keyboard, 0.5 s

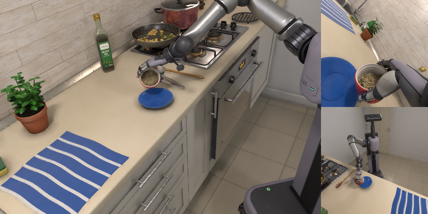R -88 604 1016, -29 95 8, -96 -29 2, 81, tips 13 -4 104, 18 94 101, 3 90 106, -11 88 103. Camera 695, -5 60 80, 100 8 0

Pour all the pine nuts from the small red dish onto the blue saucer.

> d2 f7 w4 i5 q3 x12
